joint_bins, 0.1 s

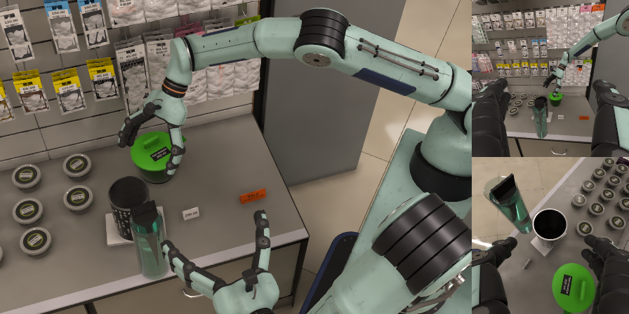R joints -35 71 -44 70 52 66 -33, 741 93 247, 13 57 -81, 98 -22 0, 126, tips 0 -75 177, 15 73 178, -15 74 178. L joints 65 4 2 140 42 99 -100, 409 349 488, 77 -64 -7, -64 -77 2, 152, tips 0 92 177, 15 -91 178, -15 -91 178. Torso joints 349. Camera 139 850 1462, 26 -55 -79, -89 -45 2

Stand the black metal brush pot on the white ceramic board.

128 128 128 128 128 128 128 211 128 128 128 128 128 128 128 128 128 128 128 128 128 128 128 128 255 128 128 128 128 128 128 128 128 128 128
